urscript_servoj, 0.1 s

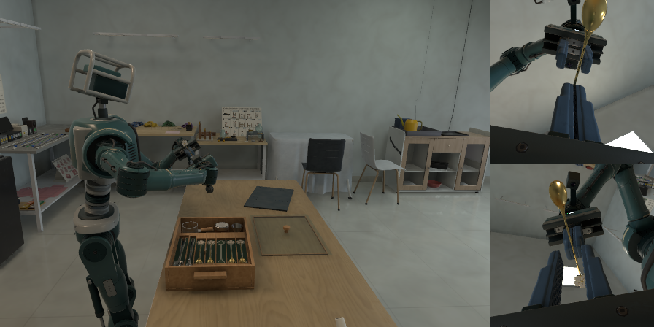R joints 84 81 -94 115 1 57 -131, 371 -173 1222, -1 100 1, -87 0 -50, 22. L joints 37 16 -40 119 -93 46 120, 363 -111 1238, -1 -100 4, 86 1 50, 1. Torso joints 502. Base. Camera 93 -1541 1577, 33 91 -25, 94 -33 2
servoj([1.4602, 1.4159, -1.6391, 2.0096, 0.0201, 0.9870, -2.2793]) # right
rq_move(204) # right
servoj([0.6471, 0.2751, -0.7042, 2.0757, -1.6225, 0.7973, 2.1029]) # left
rq_move(252) # left
set_torso([0.502])
set_base([0.000, 0.000, 0.0000])

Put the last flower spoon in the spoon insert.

servoj([1.4293, 1.3350, -1.6374, 2.0095, 0.0249, 0.9151, -2.3117]) # right
servoj([0.6470, 0.2754, -0.7039, 2.0758, -1.6215, 0.7975, 2.1022]) # left
rq_move(254) # left
